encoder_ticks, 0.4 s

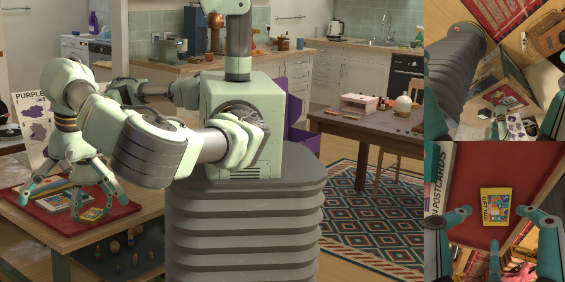R joints 81 42 -99 117 -132 96 104, 423 -183 928, 0 0 -100, -56 83 0, 89, tips 0 -52 147, 44 26 147, -46 27 147. L joints 113 62 -92 124 -99 107 60, 378 243 1169, 0 -21 -98, 86 49 -10, 142, tips 0 109 127, 95 -55 129, -95 -55 129. Torso joints 445. Base. Camera 216 1235 1587, -10 -95 -30, -99 10 3
2972,2531,923,3380,551,3136,3227,89,0,-52,147,44,26,147,-46,27,147,3334,2749,1004,3455,916,3264,2729,142,0,109,127,95,-55,129,-95,-55,129,445,0,0,2048

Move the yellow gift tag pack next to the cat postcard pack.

2946,2525,917,3367,531,3118,3234,79,0,-49,147,39,23,147,-41,24,147,3334,2748,1004,3455,916,3264,2729,142,0,109,127,95,-55,129,-95,-55,128,445,0,0,2048
